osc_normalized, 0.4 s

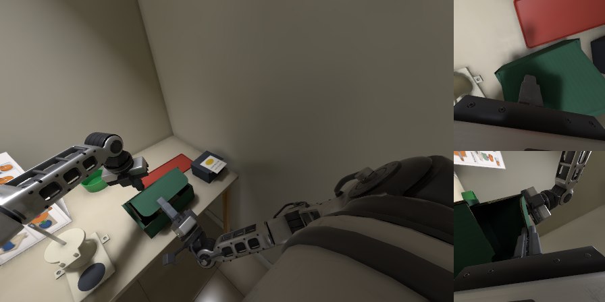R 442 -54 146, 86 24 45, -44 -12 89, 2. L 558 -16 133, 9 -9 -99, -32 -95 5, 0. Base. Head -38 40. Camera 107 -52 578, 60 -47 -64, -61 -79 0

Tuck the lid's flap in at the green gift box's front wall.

[0.006, -0.003, -0.019, 0.025, -0.073, 0.012, 0.76, 0.000, 0.000, 0.000, 0.000, 0.000, 0.000, 0.93, 0.000, 0.000, 0.000, 0.000, 0.000]
